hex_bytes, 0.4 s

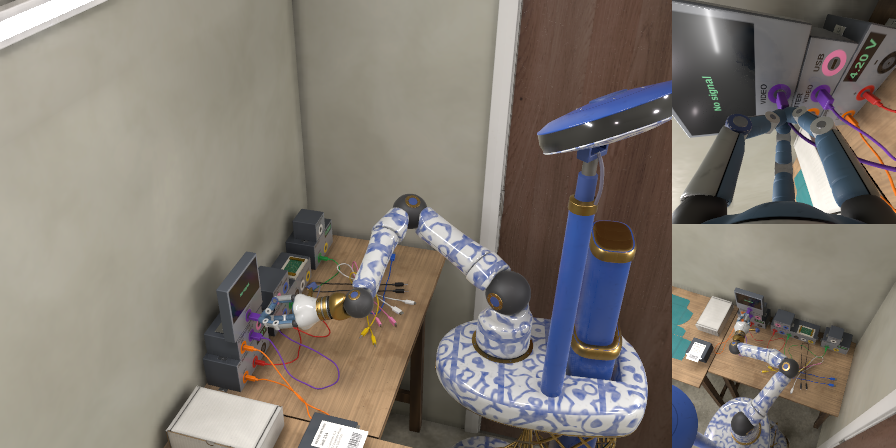R -232 1157 1378, -96 26 14, 18 88 -44, 0, tips 0 -4 144, 5 3 148, -5 2 149. Base. Camera 2189, -2 54 84, 100 4 0

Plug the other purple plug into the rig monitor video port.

80A7F4824800800800A0C800800800800800800800800800800800800
